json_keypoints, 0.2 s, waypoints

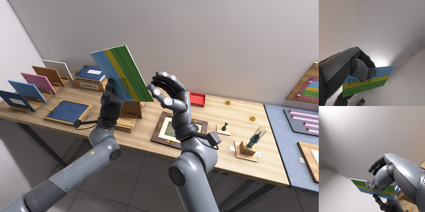R 454 9 1199, 28 81 52, 92 -37 8, 27, tips 17 25 124, 25 69 125, 6 69 125, -15 68 121. L 512 146 1165, -13 -27 95, -97 24 -7, 0, tips 17 -40 123, 24 -53 124, 6 -51 124, -13 -50 120. Base. Head 0 45. Camera 132 0 1434, 71 0 -70, 0 -100 0
{"right": {"points": [420.8, -88.4, 1136.6, 432.3, 17.3, 1197.1, 476.1, -0.3, 1201.0], "thumb": [16.9, 25.0, 123.7], "index": [25.5, 68.9, 125.2], "middle": [5.6, 68.9, 124.8], "ring": [-14.5, 68.4, 120.6]}, "left": {"points": [527.8, 179.3, 1050.7, 502.1, 148.8, 1164.3, 521.5, 144.1, 1165.7], "thumb": [16.9, -39.9, 122.8], "index": [24.1, -53.3, 123.8], "middle": [5.6, -51.2, 124.2], "ring": [-12.8, -49.6, 120.1]}, "base": [0.0, 0.0, 0.000], "head": [0.001, 0.781]}

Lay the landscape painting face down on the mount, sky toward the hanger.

{"right": {"points": [421.9, -87.3, 1136.5, 433.3, 18.5, 1196.9, 477.3, 0.8, 1200.9], "thumb": [17.0, 25.1, 123.7], "index": [25.3, 68.9, 125.2], "middle": [5.6, 69.0, 124.8], "ring": [-14.4, 68.4, 120.5]}, "left": {"points": [524.9, 171.4, 1051.5, 499.2, 140.9, 1165.2, 518.6, 136.2, 1166.5], "thumb": [20.7, -67.1, 109.5], "index": [23.0, -38.5, 116.9], "middle": [5.6, -41.6, 118.6], "ring": [-12.9, -46.5, 118.6]}, "head": [0.002, 0.780]}
